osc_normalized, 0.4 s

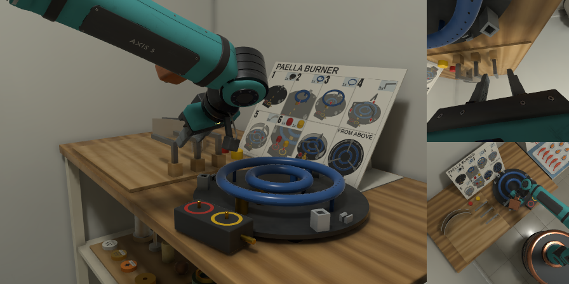R 627 259 122, -18 75 -64, -95 -29 -8, 40. Camera 349 -535 327, 37 89 -25, 92 -39 0

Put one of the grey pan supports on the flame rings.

[-0.045, 0.451, 0.006, 0.053, 0.093, -0.087, 0.28]
